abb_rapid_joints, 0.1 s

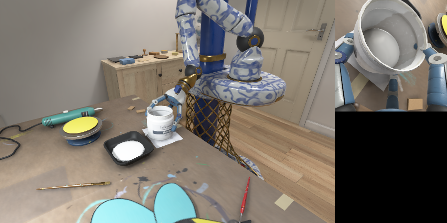R joints 127 48 24 139 -16 -51 63, 34 -470 47, 15 -79 -59, -97 -23 7, 92, tips 0 -73 149, 41 33 152, -28 23 154. Torso joints 504. Camera 572 -790 400, -74 49 -45, 57 82 -3
MoveAbsJ [126.5,47.7,23.8,139.2,-16.0,-51.0,62.7], vmax, fine, tool0;
g_MoveTo 92.1;
Set_thumb [0.0,-73.4,148.8];
Set_index [41.2,32.5,151.7];
Set_middle [-27.8,23.3,153.8];
Set_torso [504.4];

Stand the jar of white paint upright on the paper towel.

MoveAbsJ [126.5,48.1,23.8,139.4,-16.1,-51.5,62.6], vmax, fine, tool0;
g_MoveTo 77.0;
Set_thumb [0.0,-46.6,152.8];
Set_index [30.2,15.7,150.9];
Set_middle [-23.7,6.6,151.9];
